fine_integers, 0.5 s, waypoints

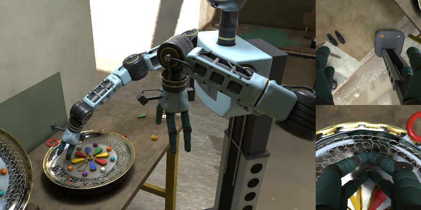R 668 -135 95, 43 -8 -90, -18 -98 0, 0, tips 18 -7 131, 19 6 131, -19 9 131, -19 -7 131. L 351 325 457, 0 0 -100, 0 -100 0, 112, tips 19 66 131, 19 -66 131, -19 -66 131, -19 66 131. Base. Camera 567 944 919, -24 -83 -50, -96 27 1
66817,-13460,9488,30084,-2751,6953,0,1836,-683,13074,1857,591,13115,-1857,934,13082,-1857,-711,13125,35075,32545,45734,31394,1,-13,11170,1857,6607,13106,1857,-6611,13103,-1857,-6611,13103,-1857,6608,13104,0,0,0

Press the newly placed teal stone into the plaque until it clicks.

66898,-13530,9298,30075,-2746,6943,21,1836,-456,12939,1857,81,12901,-1857,327,12870,-1857,-42,12926,35213,32500,45725,31407,3,-25,11170,1857,6607,13106,1857,-6611,13103,-1857,-6611,13103,-1857,6608,13104,-4,2,0
